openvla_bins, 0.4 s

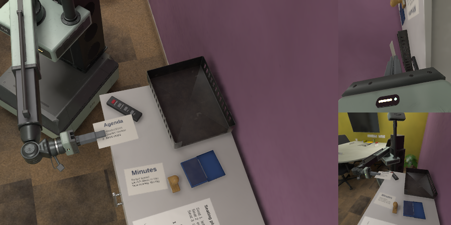R -245 81 1614, 95 -25 18, -4 46 88, 0. Camera 1579, 6 -47 -88

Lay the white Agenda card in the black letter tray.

130 113 100 128 128 128 0
